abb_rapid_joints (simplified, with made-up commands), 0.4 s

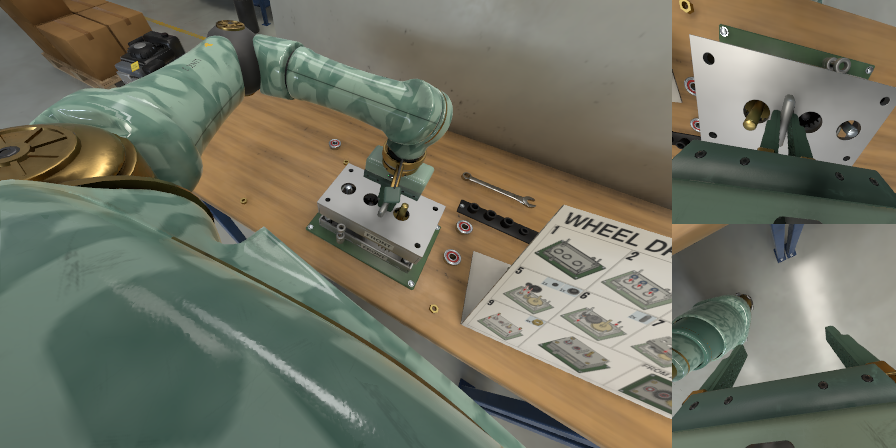R joints 170 37 108 132 30 10 -111, 121 -526 129, 0 -1 -100, 1 -100 1, 110. L joints 87 39 -91 118 115 -106 -60, 396 140 134, 0 0 -100, -14 99 0, 12. Torso joints 369. Base. Head 40 60. Camera 107 43 538, 38 32 -87, 64 -77 0
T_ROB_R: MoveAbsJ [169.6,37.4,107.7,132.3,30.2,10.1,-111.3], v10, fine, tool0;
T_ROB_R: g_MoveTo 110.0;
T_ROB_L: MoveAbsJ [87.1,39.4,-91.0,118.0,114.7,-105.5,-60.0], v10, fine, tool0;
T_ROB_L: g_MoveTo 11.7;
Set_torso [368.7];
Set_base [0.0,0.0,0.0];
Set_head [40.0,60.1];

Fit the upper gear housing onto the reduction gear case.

T_ROB_R: MoveAbsJ [169.7,37.6,107.5,132.2,30.1,10.0,-111.4], v10, fine, tool0;
T_ROB_L: MoveAbsJ [86.0,39.3,-91.3,117.7,113.2,-105.2,-60.1], v30, fine, tool0;
T_ROB_L: g_MoveTo 0.0;
Set_base [-0.1,0.0,0.0];
